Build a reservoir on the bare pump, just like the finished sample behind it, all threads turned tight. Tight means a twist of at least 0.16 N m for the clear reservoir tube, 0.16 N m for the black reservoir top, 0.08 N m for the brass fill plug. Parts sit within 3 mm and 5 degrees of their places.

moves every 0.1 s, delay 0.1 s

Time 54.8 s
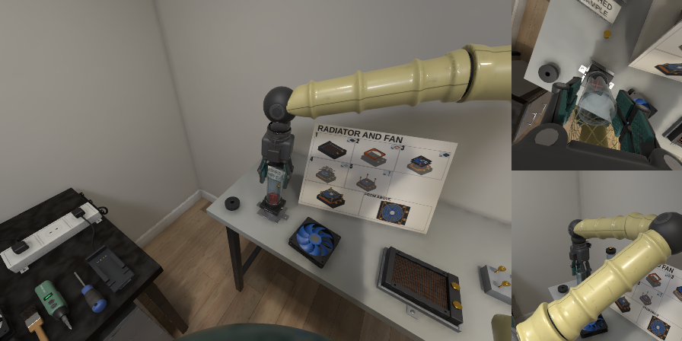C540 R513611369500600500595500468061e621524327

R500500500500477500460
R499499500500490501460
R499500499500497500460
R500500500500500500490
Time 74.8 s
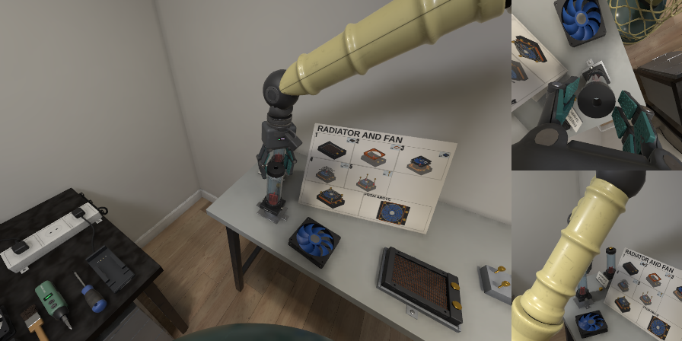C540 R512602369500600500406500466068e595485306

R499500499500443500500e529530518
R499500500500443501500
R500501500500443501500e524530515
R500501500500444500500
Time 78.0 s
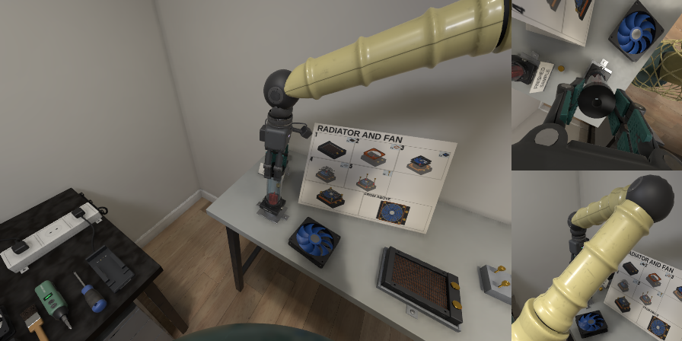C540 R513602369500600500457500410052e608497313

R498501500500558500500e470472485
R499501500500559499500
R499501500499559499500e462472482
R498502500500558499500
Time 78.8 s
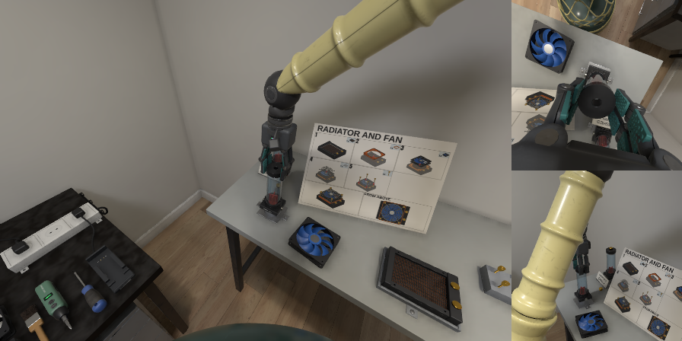C540 R513602369500600500420500560052e576474297

R499502500500559499500
R499502500500558499500e444489482
R499502500499558498500
R499502500499559499500e442496484
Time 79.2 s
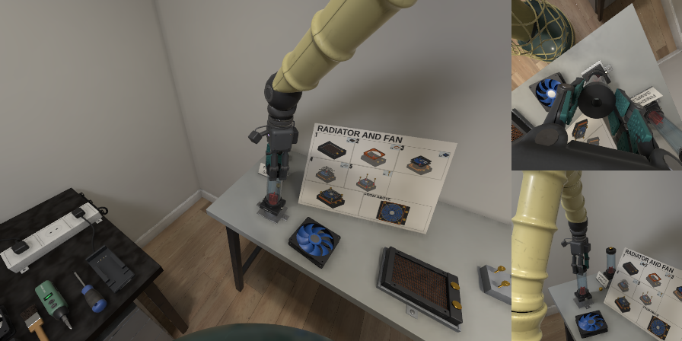C540 R513602369499600500497500600052e554467288

R498502500499559499500
R499502500499558499500e443503486
R499502500499554499500
R499502501499546499500e465506493
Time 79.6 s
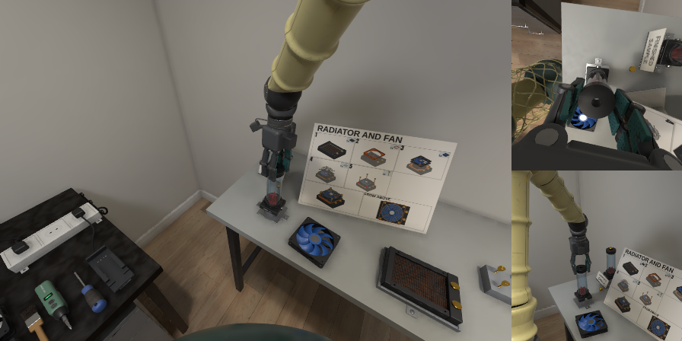C540 R513602369500600500576500565052e529466280

R499502501500532500500e487503498
R499502501500514500500
R499501500500503500500
hold
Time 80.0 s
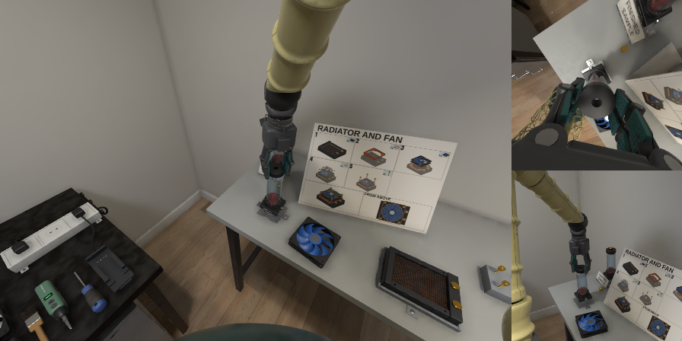C540 R513602369500600500598500521051e520468278

hold
R499501500500499500516
hold
hold
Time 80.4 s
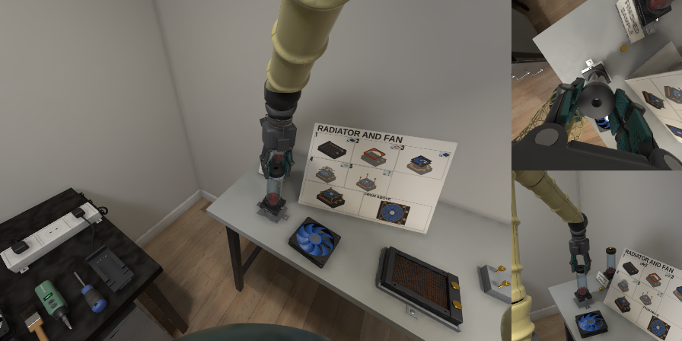C540 R513602369500600500598500521051e520467278

R499501500
R500500500500491500500
R500499499500475500500e527495507
R501499499500460501500
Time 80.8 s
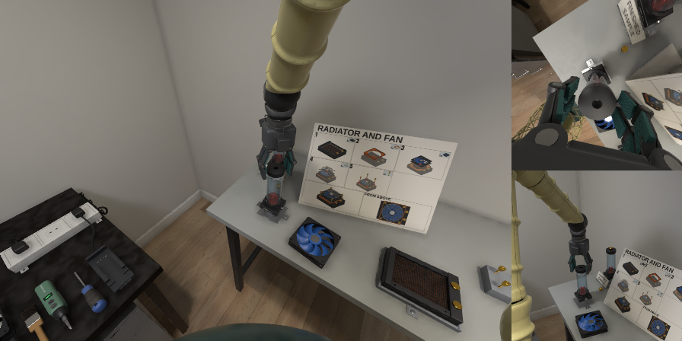C540 R513603369500600500596500526068e521467278

R501500499500449501500
R500500500500444500500e554499516
R499500500500442500500
R500500500500442501500
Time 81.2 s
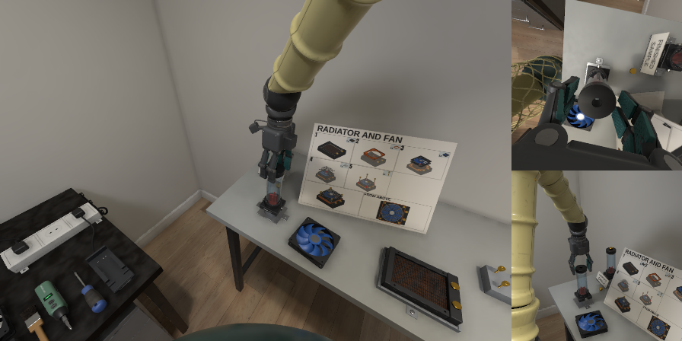C540 R513603369500600500555500584068e541466284

R500500500500442501500e555510518
R499500500500442500500
R499500500500442500500e553516520
R499499500500442500500
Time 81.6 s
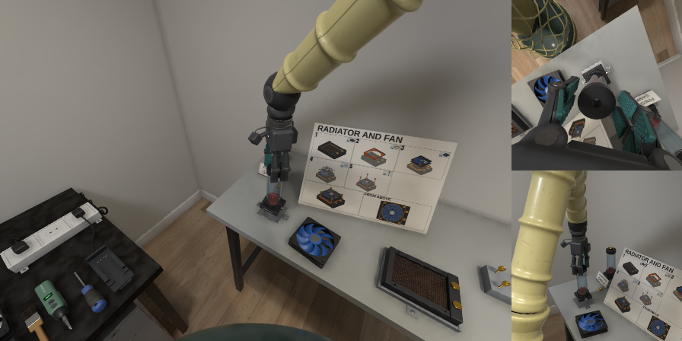C540 R512603369500600500469500595068e564469292

R501500500500443501500e550523521
R500500500499443501500
R499500500500442500500e544528521
R499500500500442500500
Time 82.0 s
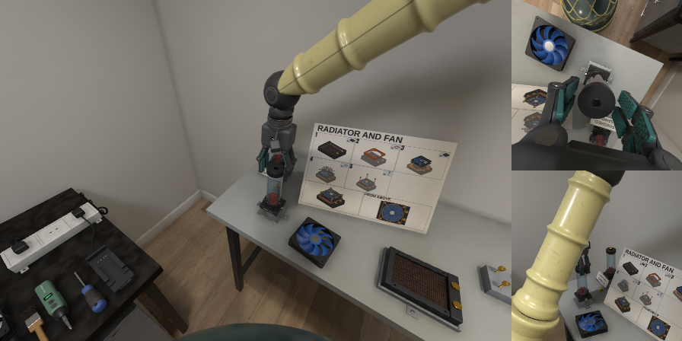C540 R512603369500600500407500537068e586479301

R500500499500442500500e536530520
R500500500500442501500
R500501500500442501500e530531518
R499501500500443500500
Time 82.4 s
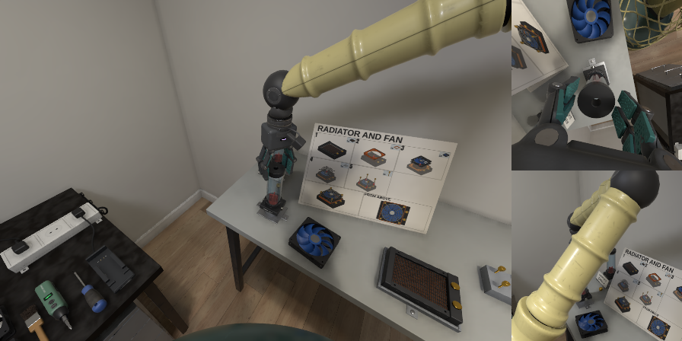C540 R512603369500600500413500451068e602491310

R499500500500444500500e522529515
R499500500500445500500
R500500500500445500500e518528513
R500500499499445501500
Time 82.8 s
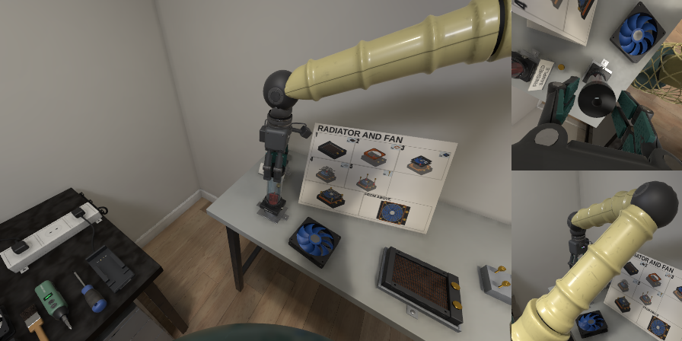C540 R512602369500600500471500404068e612504317

R499500499499446501500e514525512
R499500500500447500500
R499501500500448500500e510522510
R500501500500447500500
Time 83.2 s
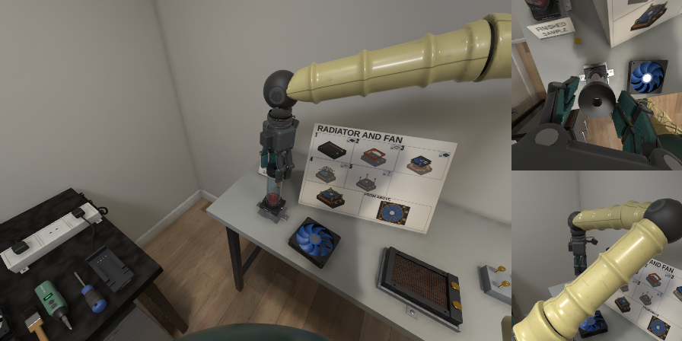C540 R512603369500600500559500419068e618514322

R500500500500447501500e510522508
R499499499500448501500
R499500500500456500500e507518507
R500500500500467500460
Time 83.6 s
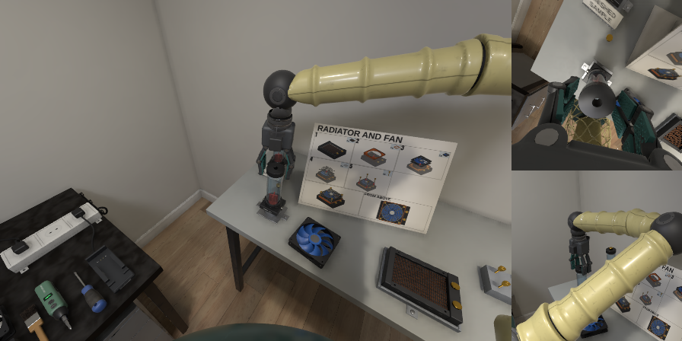C540 R512602369500600500599500486068e622524325

R500501500500480500460
R499500500500492500460
R499500499500499500490
R499500499500501500490
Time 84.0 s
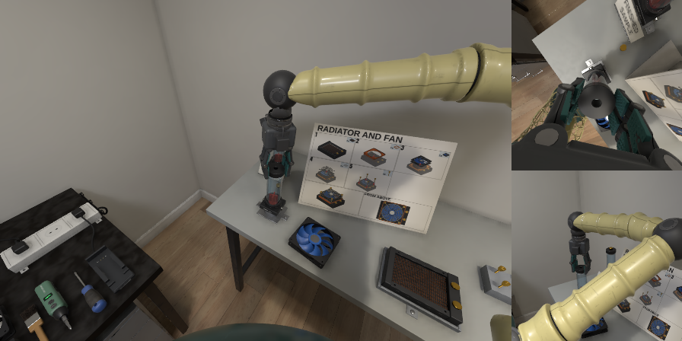C540 R512603369500600500598500520051e623527327

R499500500500512500490
R499500500500528500500e497492497
R499501499500541500500
R499501499500548500500e494483493
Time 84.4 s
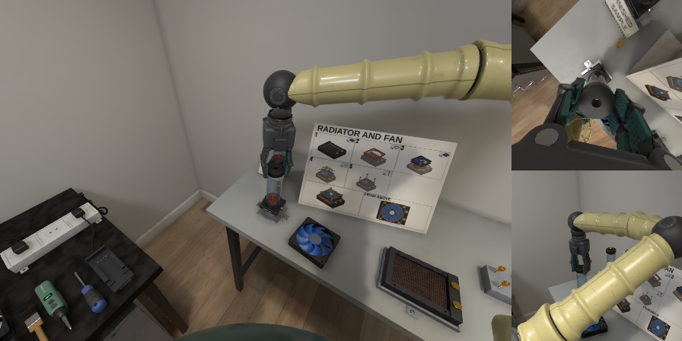C540 R512603369500600500600500500051e623525326

R499501499500552499500
R499501500500553500500e491481493
R499501500500553499500
R499501500500554499500e488477491
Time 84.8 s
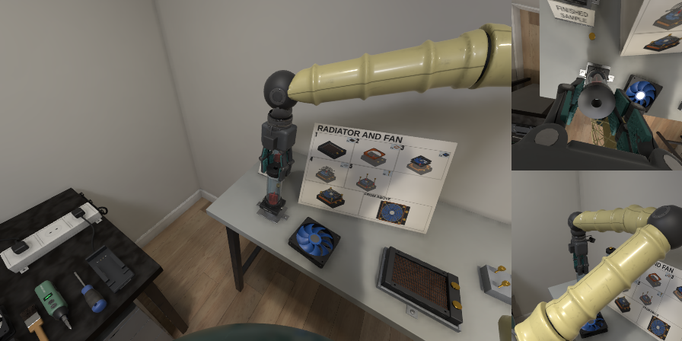C540 R513603369500600500572500431051e620517323

R499501499500555499500
R499501500499555499500e484476490
R499501500499555499500
R499501500499555499500e481474489
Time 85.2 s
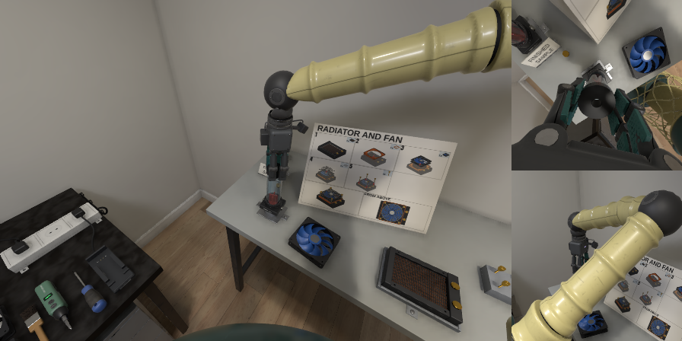C540 R513603369500600501499501400051e614507318

R499501500499555499500
R499501500499556500500e476473488
R499501500499557499500e474474487
R499501500499557500500
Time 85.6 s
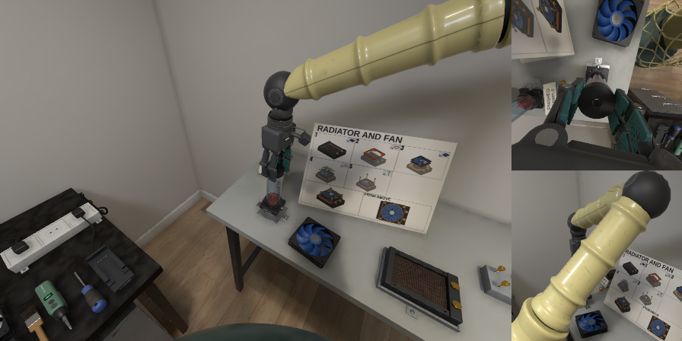C540 R513603369500600501424500435051e605495312

R499501500499558500500e467472484
R499501500499557500500
R499501500499557500500e462474483
R499501500499558500500
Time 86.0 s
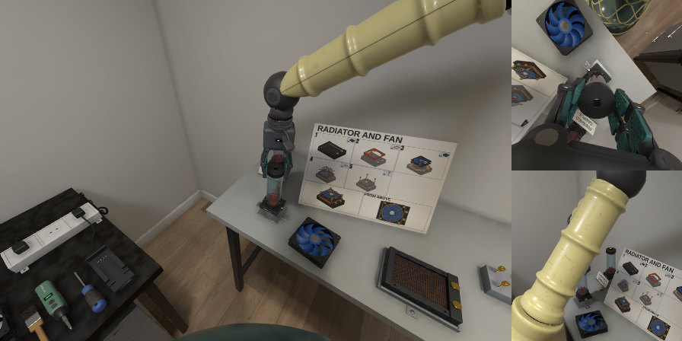C540 R513603369500600500401500516051e591482304

R499501500500557499500e456477481
R499501500500557499500
R499501500500557499500
R499501500499558499500e447484482
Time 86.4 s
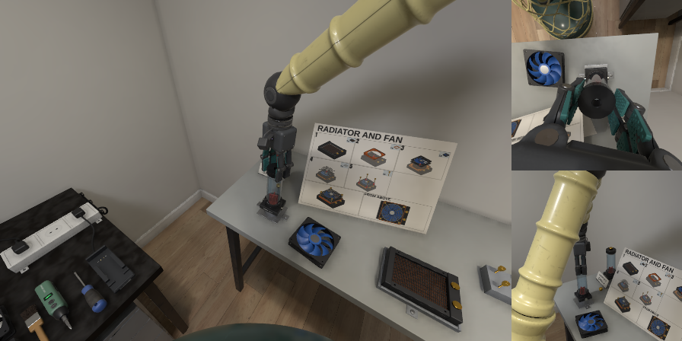C540 R513603369499600500449500586051e573472296

R500501500499557499500
R500501500499557499500e446491483
R500502499499556498500
R500502499499549499500e452498488
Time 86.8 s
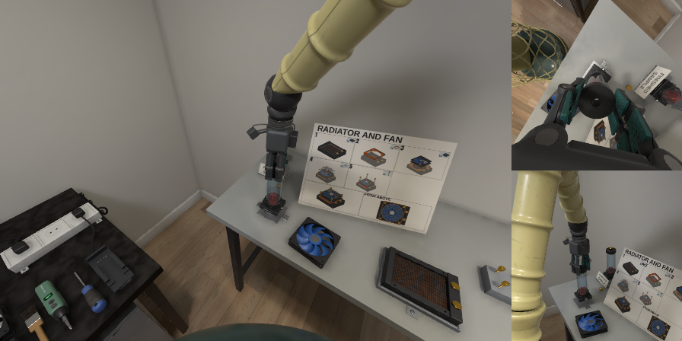C540 R513603369499600501533500594051e551466287

R500501500499541499500
R500501500499531499500
R499501499499523499500e478503496
R500501500499516500500
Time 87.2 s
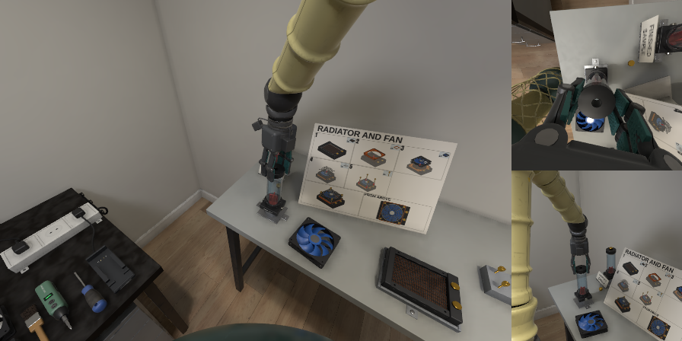C540 R513603369500600501583500556051e533466281

R500501500499511500500
R500501499499506499500
hold
hold
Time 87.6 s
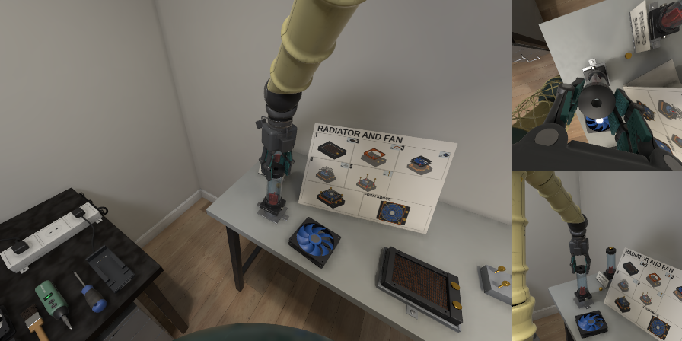C540 R513603369500600501591500541051e529466280

R500501499499501500523
hold
R500501500
hold
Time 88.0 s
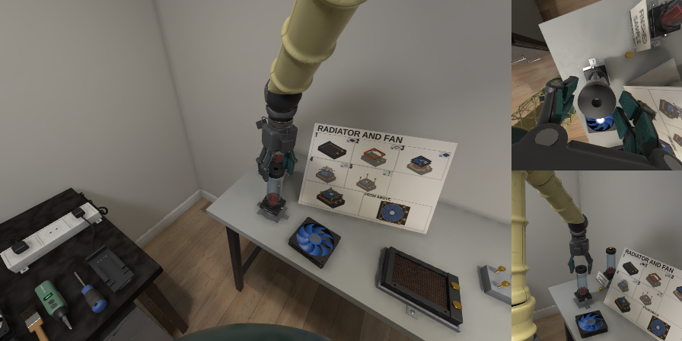C540 R513603369500600500591500540074e529466280

R499500500
hold
hold
R500487501500494500500
R501474503500486500496
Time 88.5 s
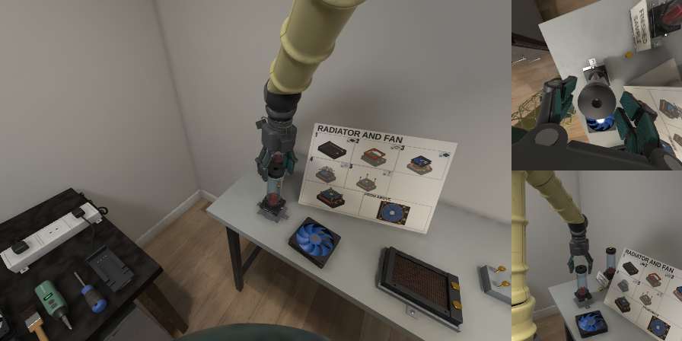C540 R513603369500600500592500540074e528466280

R505471514503472500500
R508476527506460500490e548497508
R510486536511454499500e554500514
R510495539515452499492e551504516
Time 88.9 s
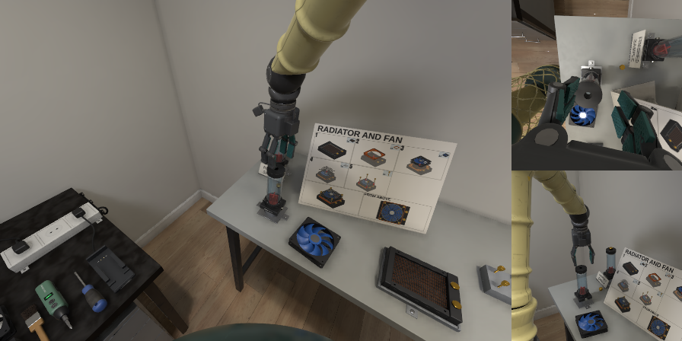C540 R515592375500600505569497573062e542464280

R508504536516452496500e544508520
R507512533514452493492e539513525
R506522529507452491500e538520535
R506530523500452489495e537529544
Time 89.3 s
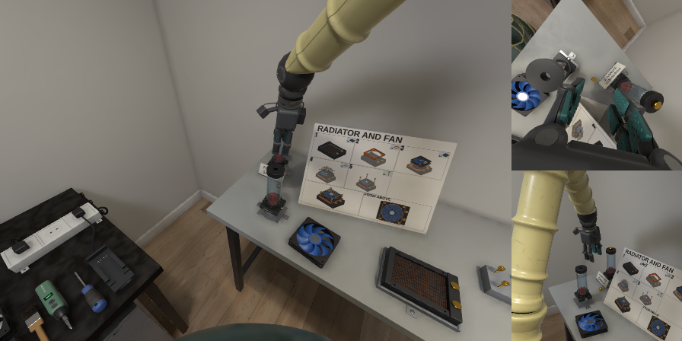C540 R518593391495597523502477597047e562468290

R505535516493451489500e538537550
R503537511488452490500e536543552
R502539507488452492500e532547550
R501543504490452495500e526547544
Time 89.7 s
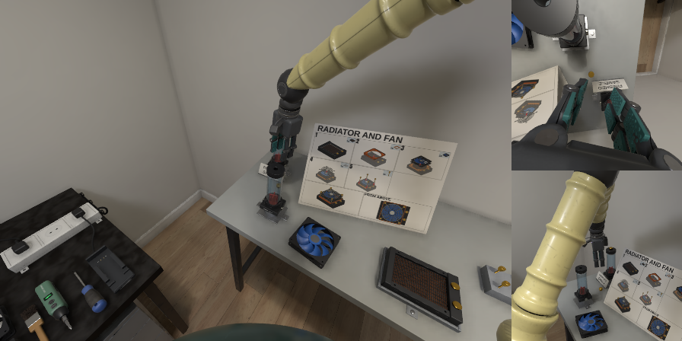C540 R520607399497599511433490574042e577483311

R501546501494460497500e518540536
R500546500498471499500e510532528
R499539499500484500500e503523519
R499530499
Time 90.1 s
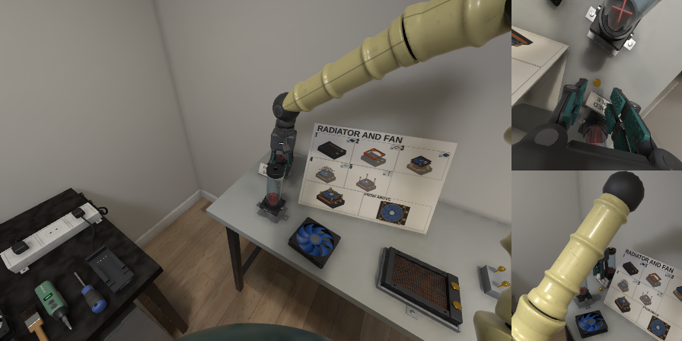C540 R521627400500600500403500523042e586501327

R500516499
hold
hold
R499499500
